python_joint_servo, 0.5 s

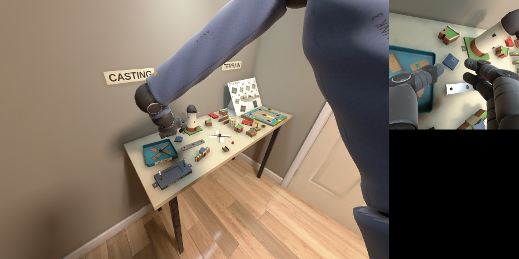R joints 133 2 -121 119 -65 -17 -96, 755 100 123, 72 -2 -69, 34 -86 37, 36, tips 0 -30 177, 15 28 178, -15 29 178. Torso joints 491. Base. Head -1 31. Camera 145 -3 509, 85 -1 -53, -1 -100 0
arm.servo_j([2.320, 0.034, -2.109, 2.076, -1.134, -0.296, -1.678])
arm.gripper.move(0.036)
arm.move_thumb(0.000, -0.030, 0.177)
arm.move_index(0.015, 0.028, 0.178)
arm.move_middle(-0.015, 0.029, 0.178)
torso.move(0.491)
base.move(0.000, 0.000, 0.000)
head.move(-0.014, 0.549)

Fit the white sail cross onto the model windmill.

arm.servo_j([2.318, 0.070, -2.203, 1.997, -1.260, -0.183, -1.486])
arm.move_middle(-0.015, 0.029, 0.179)
torso.move(0.492)
